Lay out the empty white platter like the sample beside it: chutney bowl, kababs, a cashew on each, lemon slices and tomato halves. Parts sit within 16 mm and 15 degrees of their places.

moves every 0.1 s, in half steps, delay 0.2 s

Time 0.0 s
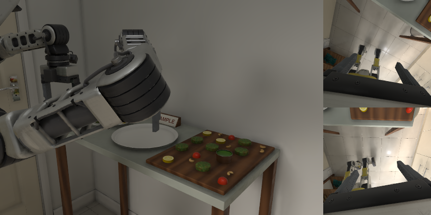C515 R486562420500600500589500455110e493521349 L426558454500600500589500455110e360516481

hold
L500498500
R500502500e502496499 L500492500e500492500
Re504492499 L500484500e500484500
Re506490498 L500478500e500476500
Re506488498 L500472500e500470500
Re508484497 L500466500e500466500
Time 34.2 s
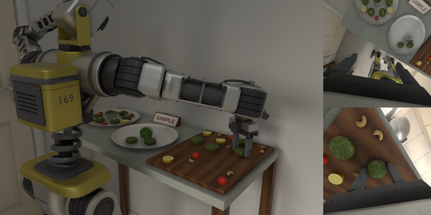C515 R579612487500600499540499408056e558544419 L419537524506599514592500461110e357507550

R500500500500500500497
hold
R500498500
R500486500500500500497
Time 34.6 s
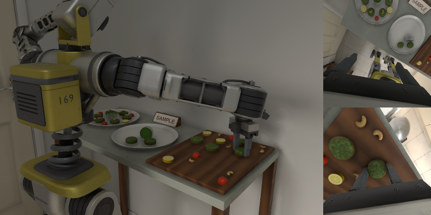C515 R579612487500600499540499408051e558544419 L419537524506599514592500461110e357507550

R500474500
R500470500
R500472500
R500478500
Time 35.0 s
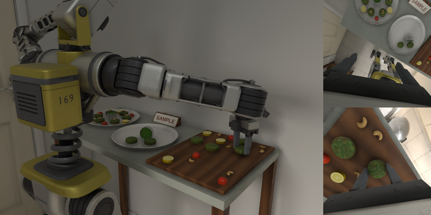C515 R579610487500600499540499408050e559543419 L419537524506599514592500461110e357507550

R500486500
R500494500
hold
hold
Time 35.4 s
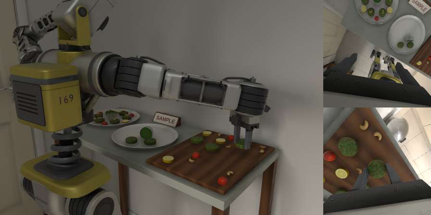C515 R579605487500600499540499408049e559542418 L419537524506599514592500461110e357507550

R484486509
R467474519503500500500
R441478535
R422492546
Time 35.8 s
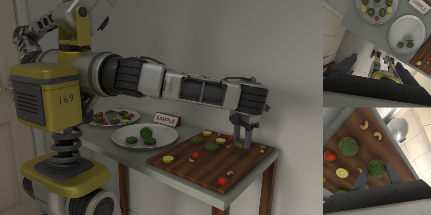C515 R578604487500600499540499408049e559542419 L419537524506599514592500461110e357507550

R411500554
R408500554500498500500
R408500554
R407500555e494508564
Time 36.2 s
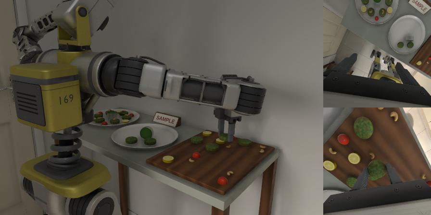C515 R563601497500600500540500408049e559543425 L419537524506599514592500461110e357507550

R407500555
R408500554
R408500554
R407500555
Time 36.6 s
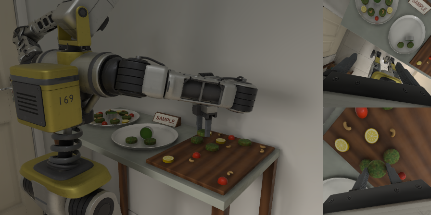C515 R543601509500600500540500408049e558545438 L419537524506599514592500461110e357507550

R407500555
R408500554
R410506553
R417516550
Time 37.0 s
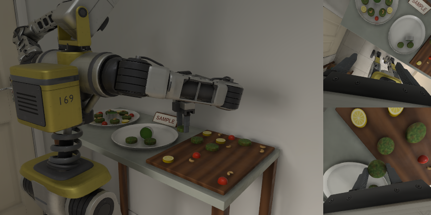C515 R523601521500600500540500408049e552548455 L419537524506599514592500461110e357507550

R440534536
R465550520
R484554509
R495542504
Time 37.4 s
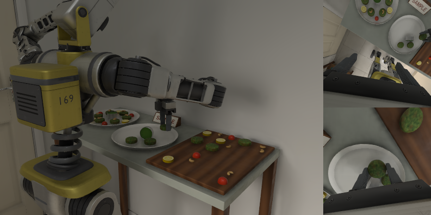C515 R506605531500600500540500408049e543551469 L419537524506599514592500461110e357507550

R500526500
R502512499500498500512
hold
R500502500500500500500
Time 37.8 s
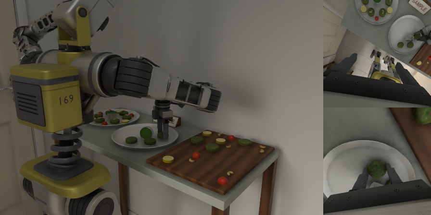C515 R504614533500600500540500409049e541555470 L419537524506599514592500461110e357507550

hold
hold
hold
R500476500
R503454498
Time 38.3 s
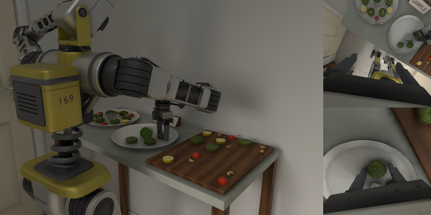C515 R504614533500600500541500409061e541555470 L419537524506599514592500461110e357507550

R524440485500502500500
R547444466
R569462452500504500500
R579486443500504500500
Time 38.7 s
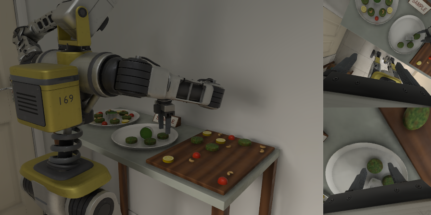C515 R508605530500600500540500408061e543552469 L419537524506599514592500461110e357507550

R586498438500504500500
R586502438500506500500
R587502440
R587500440498504501500
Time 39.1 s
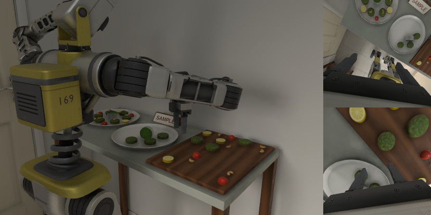C515 R525601518500600501537501407061e553548454 L419537524506599513592500461110e357507550

R583500440498504501500
R578500444500504500500
R566504452499504498500
R552510463499504498500
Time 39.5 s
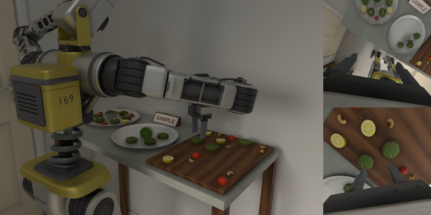C515 R542602504499600500534501406061e558546436 L419537524506599513592500461110e357507550

R534516475
R521518488
R509514496
R502506499
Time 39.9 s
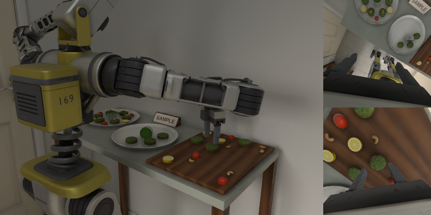C515 R552604497500600500532500405061e559544426 L419537524506599514592500461110e357507550

hold
hold
R500516500
R500532500500500500497
R500536500
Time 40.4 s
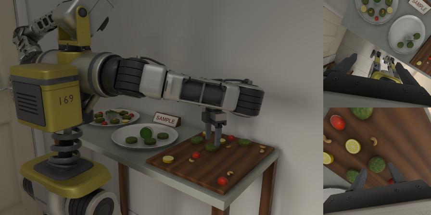C515 R553605497500600500532500405061e559544425 L419537524506599514592500461110e357507550

R500526500
R500514500
hold
hold
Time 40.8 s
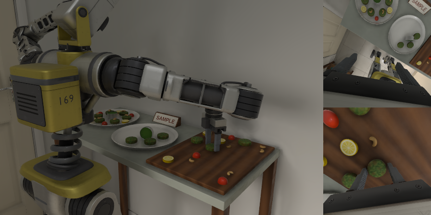C515 R553612497500600500532500405058e558547426 L419537524506599514592500461110e357507550

R500500500500500500497
R500500500500500500496
hold
R500500500500500500497
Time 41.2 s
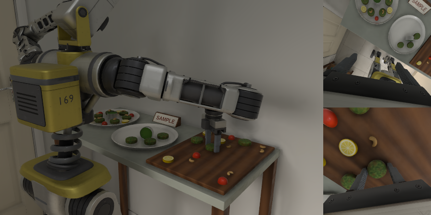C515 R553612497500600500532500405054e558547426 L419537524506599514592500461110e357507550

hold
R500500500500500500497
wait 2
R500498500
R500488500
R500476500
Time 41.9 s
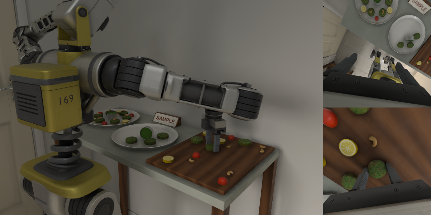C515 R553612497500600500532500405050e558547426 L419537524506599514592500461110e357507550

R500468500
R500468500
R500478500
R498488501
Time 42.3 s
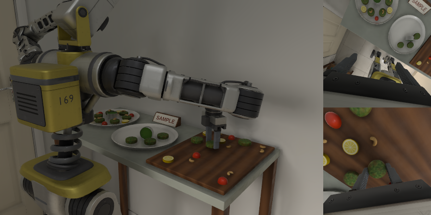C515 R553608497500600500532500405050e559546425 L419537524506599514592500461110e357507550

R500494500
R500498500
hold
hold
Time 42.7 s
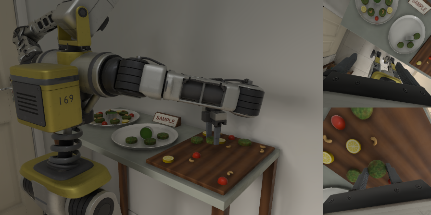C515 R553605497500600500532500405050e559544425 L419537524506599514592500461110e357507550

R485486506
R465474516
R438478530
R418492540
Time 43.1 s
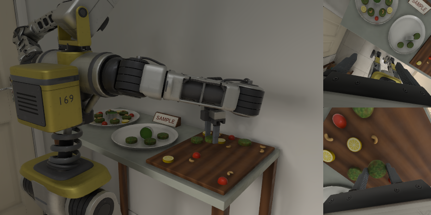C515 R551603498500600500532500405050e559544426 L419537524506599514592500461110e357507550

R407500545
R402500546
R402500546
R402500546
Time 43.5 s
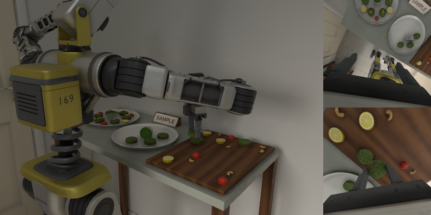C515 R533601507500600500532500405050e558546437 L419537524506599514592500461110e357507550

R402500546
R402500546
R402500546
R402500546
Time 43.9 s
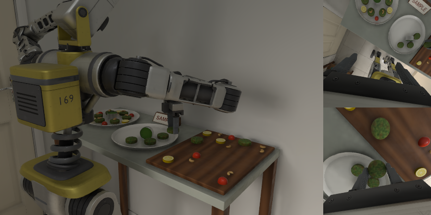C515 R512601517500600500532500405050e552550454 L419537524506599514592500461110e357507550

R402500546
R402498546501500502500
R402498546
R404502545
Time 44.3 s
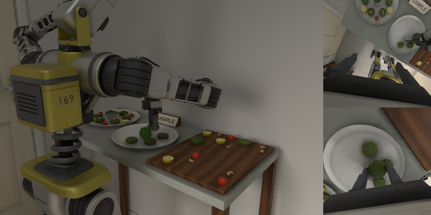C515 R491601527500600500532500405050e541552472 L419537524506599514592500461110e357507550

R406508543
R412516542
R435536530500500500497
R463554517
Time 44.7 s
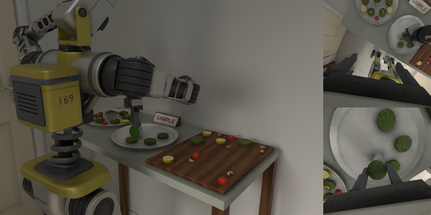C515 R471602537500600500532500405050e525552486 L419537524506599514592500461110e357507550

R486558508501502502508
R497544502
R503526500500500500508
R502514499500498500512
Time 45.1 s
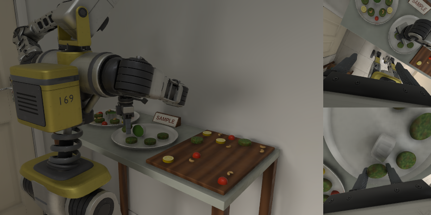C515 R463612540500600500531500405049e515556490 L419537524506599514592500461110e357507550

R500504500
R500500500500500500500
hold
hold
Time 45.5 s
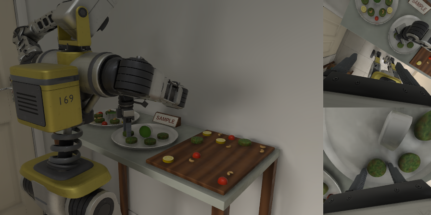C515 R464614540500600500532500405061e515557490 L419537524506599514592500461110e357507550

hold
hold
hold
hold
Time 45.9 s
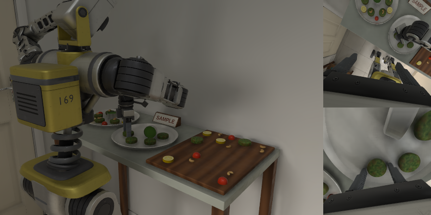C515 R464614540500600500532500405061e515557490 L419537524506599514592500461110e357507550

hold
hold
hold
hold
